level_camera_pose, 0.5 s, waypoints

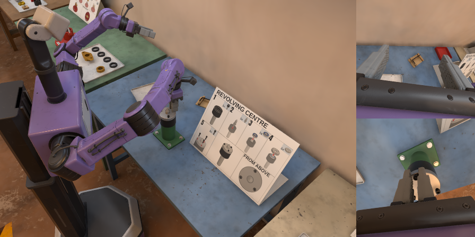R -30 906 966, 0 100 0, 42 0 -91, 14. L -138 731 1306, 92 39 5, 20 -35 -91, 94. Base. Camera 1883, -1 71 70, 100 1 0
R492726492500600500542500409014 L466683577592539505520465409094 B500500500

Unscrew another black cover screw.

R492726491500600500423500437014 L466683576
